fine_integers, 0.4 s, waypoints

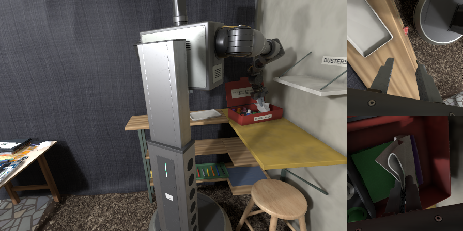R 665 -289 97, 25 -24 -94, 68 -65 35, 5. L 347 136 246, 0 0 -100, -100 3 0, 38. Base. Camera -736 -471 548, 76 54 -36, 55 -83 -8
66484,-28944,9733,25819,11071,1920,454,34660,13588,24611,-21842,22568,49,3791,0,0,0

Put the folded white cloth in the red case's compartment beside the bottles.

65257,-27849,7777,25720,11006,2073,91,34612,13681,24597,-21760,22619,-31,3791,-14,0,1
